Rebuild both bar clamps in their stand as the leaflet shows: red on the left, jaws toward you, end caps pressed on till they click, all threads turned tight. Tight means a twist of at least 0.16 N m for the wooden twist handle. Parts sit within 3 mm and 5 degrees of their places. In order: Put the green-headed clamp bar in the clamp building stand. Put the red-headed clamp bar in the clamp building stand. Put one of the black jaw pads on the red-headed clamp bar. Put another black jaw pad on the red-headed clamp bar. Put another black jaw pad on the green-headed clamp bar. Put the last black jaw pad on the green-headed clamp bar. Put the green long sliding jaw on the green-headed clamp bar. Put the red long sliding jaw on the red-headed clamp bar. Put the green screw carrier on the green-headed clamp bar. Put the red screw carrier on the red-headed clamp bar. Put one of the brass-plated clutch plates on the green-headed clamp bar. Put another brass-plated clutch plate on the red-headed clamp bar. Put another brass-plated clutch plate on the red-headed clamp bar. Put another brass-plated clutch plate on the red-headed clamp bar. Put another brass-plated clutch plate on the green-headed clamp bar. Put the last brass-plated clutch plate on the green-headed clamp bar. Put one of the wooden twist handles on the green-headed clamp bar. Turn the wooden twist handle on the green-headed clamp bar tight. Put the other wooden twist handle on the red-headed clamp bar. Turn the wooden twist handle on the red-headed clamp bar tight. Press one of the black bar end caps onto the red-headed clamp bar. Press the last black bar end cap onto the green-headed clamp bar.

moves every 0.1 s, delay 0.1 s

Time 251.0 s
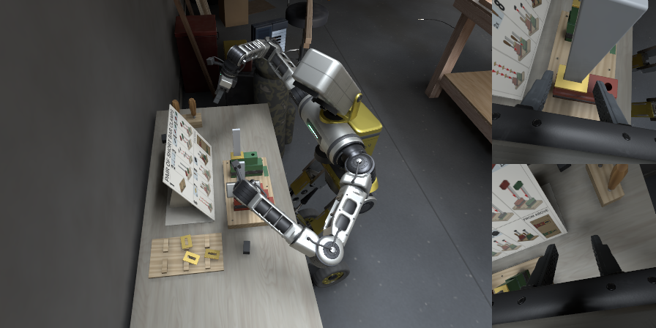C548 R469713541458591502505500600049e527687598 L496733437493572569600500510059e558719364

L497518479493480501500
L489531476492474502500
L481533472492471503500e522499491
L477530470493469504500
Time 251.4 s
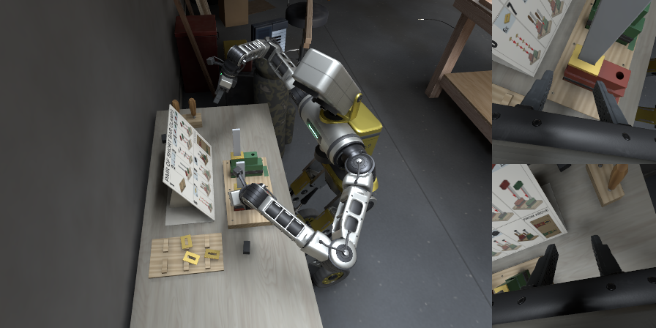C548 R469713541458591502505500600049e527687598 L494738427475577559594504535059e566718359

L476526468495469505500
L475523466496470507500
L475520464497470508500
L477517463498469510500
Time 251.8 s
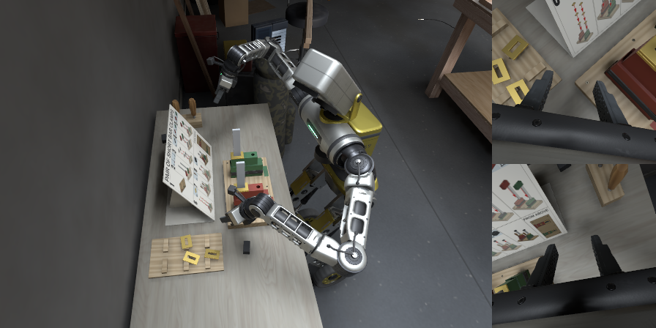C548 R469713541458591502505500600049e527688598 L483750413448578534568514572059e573719357

L479516462499470511500
L482515464500472512500
L485514467500475511500
L490512475500482509500
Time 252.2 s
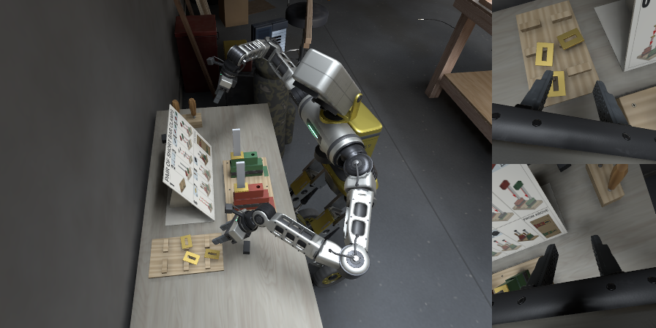C548 R469713541458591502505500600049e527687598 L474757398428569506528522593059e576724358

L494511484500488506500
L497507493500494503500
hold
hold
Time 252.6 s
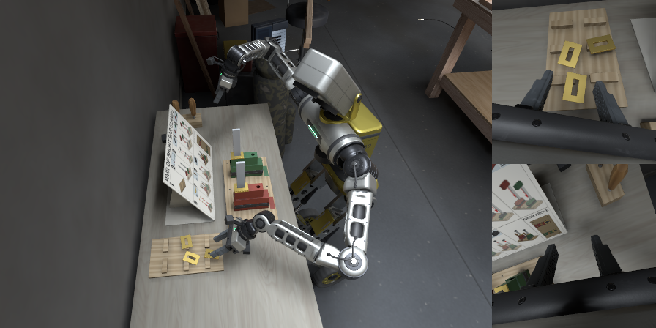C548 R469713541458591502505500600049e527687598 L471761390422562491508524597059e577729359

hold
L492499503501498500503
L483498507503495499500
L471498512508489496500
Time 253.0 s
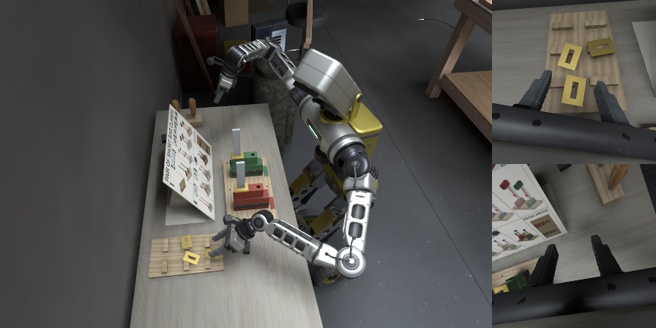C548 R469713541458591502505500600049e527687598 L469761391422562490505523597062e575729360

L462498517512484494500e449508525
L457499520513482495500e445505532
L460499520513482496500
L470499515509487497500
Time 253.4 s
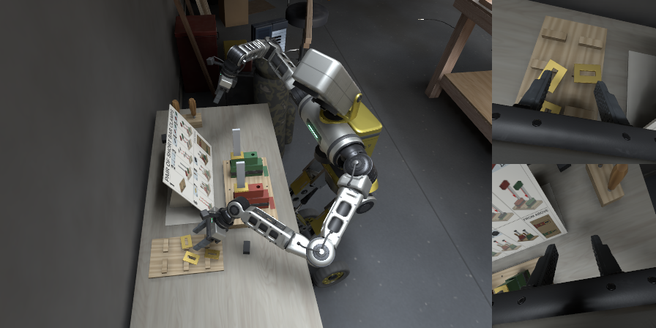C548 R469713541458591502505500600049e527687598 L452761398430569484484506598062e556733370

L480500510505493499500
L490500504
hold
L500500500500500500500
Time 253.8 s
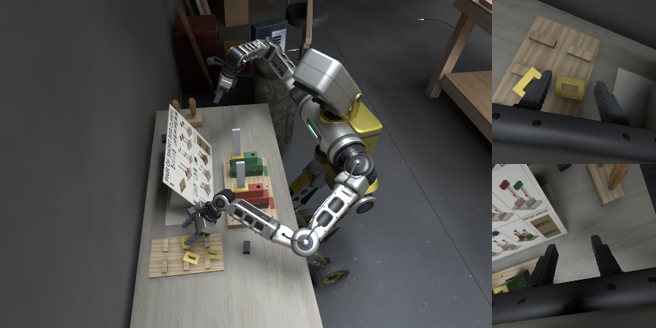C548 R469713541458591502505500600049e527687598 L445760402433572482474500597062e545733379

hold
L500502500
L500507500
L500512500
L500514500
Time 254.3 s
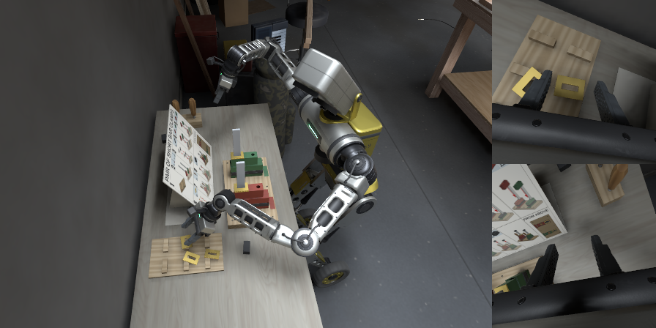C548 R469713541458591502505500600049e527687598 L445761402433572482474500597062e545733379

L500513500500499500500
L501513500
L501511500
L500509500
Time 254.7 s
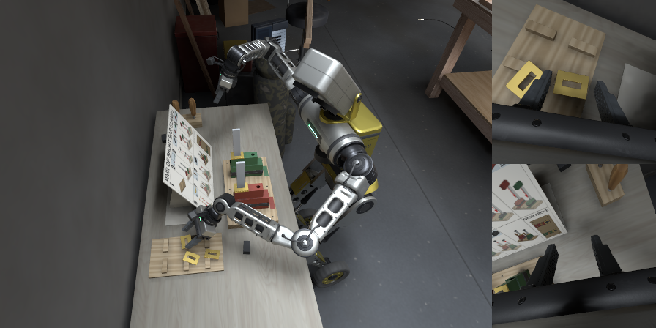C548 R469713541458591502505500600049e527687598 L445767402433572482473500596062e546736380

L499507500
hold
hold
hold
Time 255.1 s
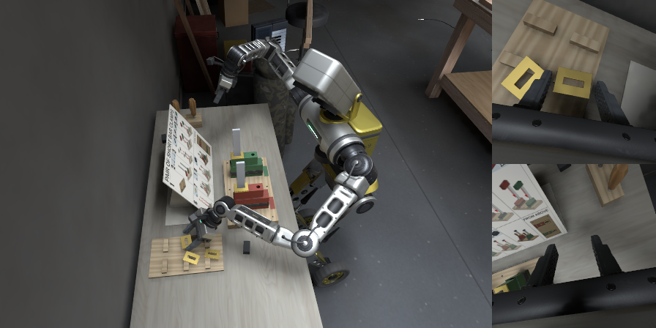C548 R469713541458591502505500600049e527687598 L445770402433572482473500596062e546737380

L500500500500500500460
L500500500500500500460
L500500500500500500460
L500500500500500500490
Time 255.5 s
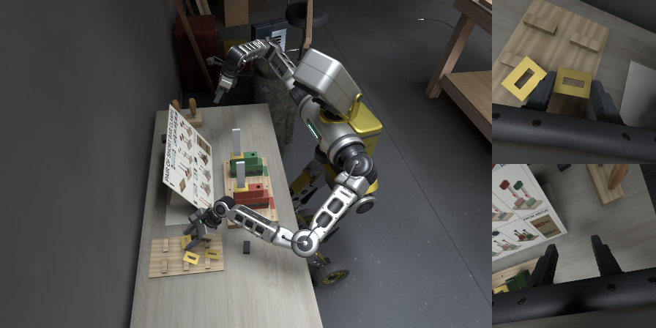C548 R469713541458591502505500600049e527687598 L445770402433572482473500596051e546737380

L500496500500501500490
L500488500500501500490
L501476501500504500500
L503464503500511500500
L507456507500518500500
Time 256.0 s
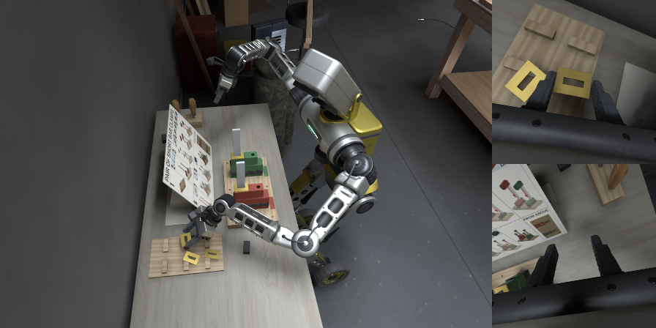C548 R469713541458591502505500600049e527687598 L445765402433572484476500597051e546735379

L511453510500525500500
L515454513500529500500
L518457515500531500500
L521460517500532500500
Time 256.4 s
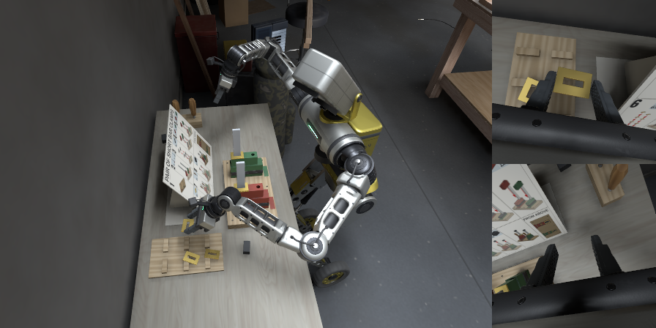C548 R469713541458591502505500600049e527687598 L450746406431572507510500599051e550726371

L522463517500532500500
L524465517500532500500
L526467517501533500500
L528468517501533500500
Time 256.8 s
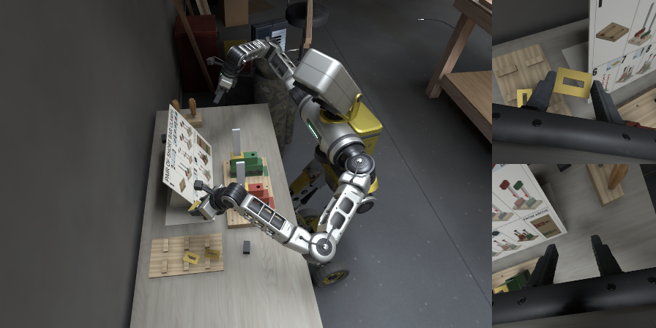C548 R469713541458591502505500600049e527687598 L459729413442572537554501584051e552719367

L530468518500532500500
L533468519500532499500
L536468520500532499500
L537469519500529500500
